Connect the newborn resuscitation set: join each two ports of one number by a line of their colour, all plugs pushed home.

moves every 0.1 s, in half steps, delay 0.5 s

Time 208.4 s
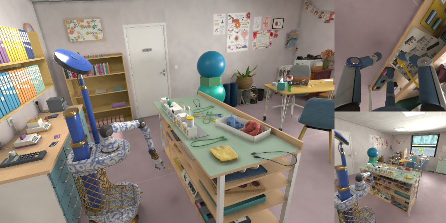C521 R456813651530594516591467524044t500469647i526515646m474515646e419675642

R533520505501500494500t500505500i496498500m504498500
R541522505501500492500t500505500i496498500
R541522505501500492500t500506500i494497500m505497500
R539522506501500492500t500510500i491494500m509495500
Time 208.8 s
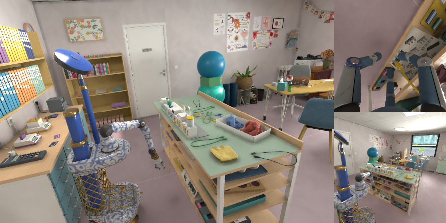C521 R456813651530594516591467524044t500469647i526515646m474515646e419675642

R536518506503502491500t500512500i490494500m510494500
R519510503t500511500i490494500m510494500
R504502501500500498500t500503499i495497498m504497498
Rt500508494i486492491m514493491
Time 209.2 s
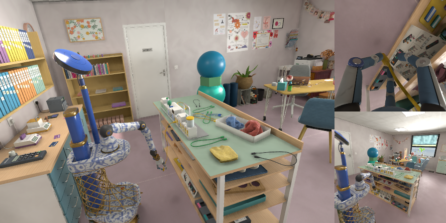C521 R462817651534593517590463524037t500474647i523514646m477514646e419680641

R500500500t500515489i476488482m524488483
Rt500519487i471486477m529486478
Rt500518488i470486476m530486477
Rt500517489i470487477
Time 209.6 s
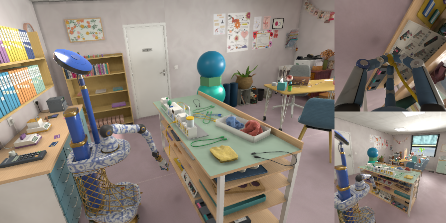C521 R470821652538591517588458522016t500487647i515508648m485508647e419687639

hold
Rt500516490m530488478
hold
hold
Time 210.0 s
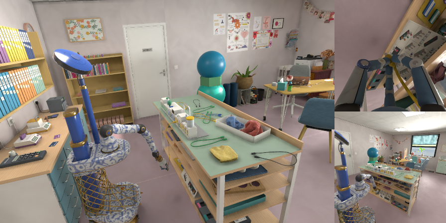C521 R470821652539591517588458523009t500491643i513504645m486505645e418687639

R500494500
R500472500
R500444500498496498500
R498414498491482495500e497416531
R496394499483466493500i469488477m531488477e483398541
R494384499474452490500
R491382497468444489500
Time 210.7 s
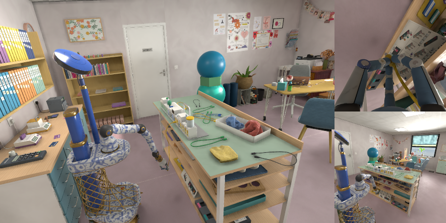C521 R470820652539591517588458523008t500492643i513504645m486504645e418686639

R491380497465440487500
R491378497465438485500
R493378493467438485500
R496376488469440483500
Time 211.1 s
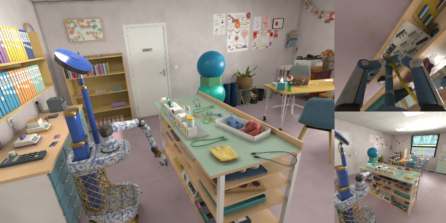C521 R469806652539590517584457533008t500492643i513504645m486504645e417669645

R499376482471440483500t500515491i469489477m531489477e433418513
R500378478473442482500e438424504
R503380471474444480500
R508380464474444478500
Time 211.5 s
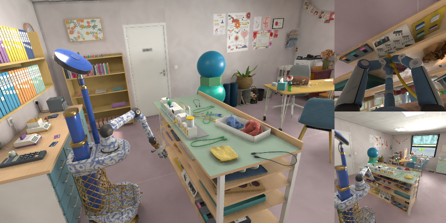C521 R467777651541590513552465578008t500492643i513504645m486504645e407647653

R511382458474446476500
R513384453476450476500e455448485
R514386451475452474500t500514491i468489476m532489476
R516388451475452472500
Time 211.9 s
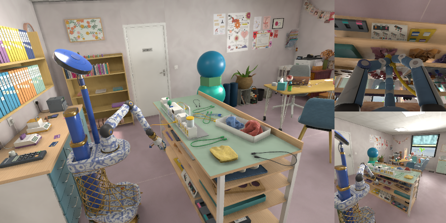C521 R466750647546587515507480598008t500492643i513505645m486505645e394628655

R518388448475454472500
R522388448475456470500e479462473
R528388451476456465500e486472478
R537392455474458464500e497480480
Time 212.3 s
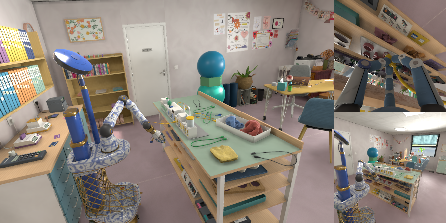C521 R468728640553583519470497595008t500492643i513505645m486505645e384614652

R556408470471460462500e517498493
R573428486469462459500e538522508
R578460503467464457500e549548524
R571490515465466457500e551568536
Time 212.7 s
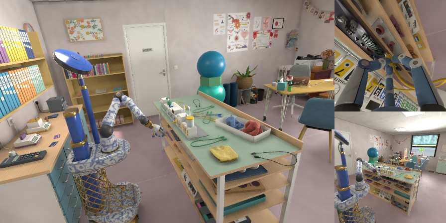C521 R472701628562574526438525575008t500492643i513505645m487505645e378604646

R564512520467470459500t500513492i467489475m533489475e555580536
R558526517474474466500e554580530
R540540512484484478500
R523544506
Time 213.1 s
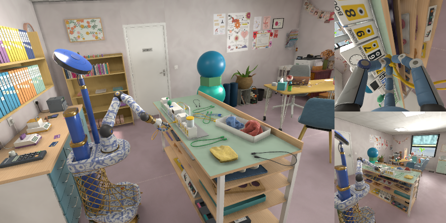C521 R484681621572561533431556545008t500492643i513505645m487505645e381604644

R509528503
hold
Rt500512493
R500500500
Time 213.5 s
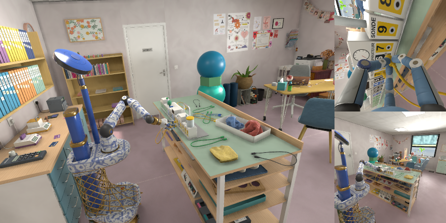C521 R499682624579548537444581514008t500492643i513505645m487505645e392619651

Ri467489474m534490474
hold
hold
hold
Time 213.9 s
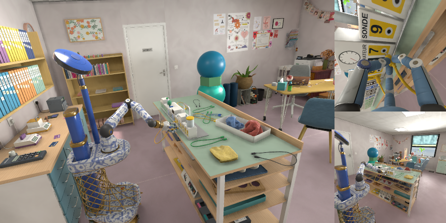C521 R502688625580546538447584511008t500492643i513505645m487505645e396625652

R508494501498498511500
R514490502495498519500
R516492501494498513500
R513496504
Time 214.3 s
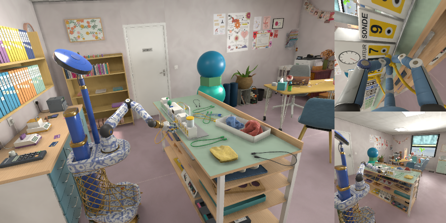C521 R502688625580546538447584511008t500492643i513505645m487505645e396625652

R513498504t500511493
R511498502498500500500
R509498505485500496500
R509496507472502490500t500511494i467490475
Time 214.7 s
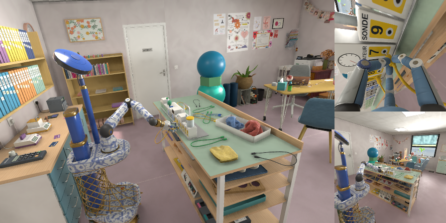C521 R503687625576552538441580509008t500492643i513505645m487505645e397623650

R510498509467502487500
R510498509468500489500t500510494
R507500505479500493500
hold
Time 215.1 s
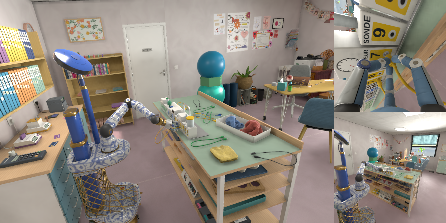C521 R506687626575554538439579507008t500492643i513505645m487505645e398623650

hold
Ri466490474
Rt500507496i475489482m527491482
R502500500500500498500t500502498i490497495m510497495
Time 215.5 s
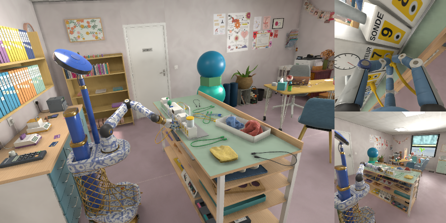C521 R507687627578557525444582489008t500492643i513505645m487506644e393627655

R502500500501500496500t500499500i500500501m499500500
R502500500501500496500t500499500i500501500m499500500
R500502500501500496500t500498500i501501500m499500500
R500504500503500493500t500497500i501501499m499501499
R500506500503498493500t500493501i504503500m497503500
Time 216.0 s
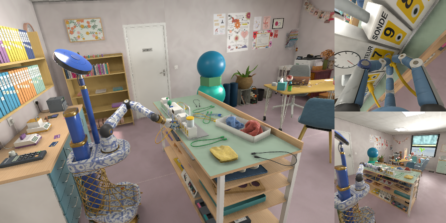C521 R507687627579557523445582486008t500492643i514505645m487506644e392628656

R500508500501498494500t500491503i504504501m495504501
R498510498501500494500t500496504i498502502m499502502
R498506498503500493500m502500502
R500502498503500493500t500503501i495499500m503499501
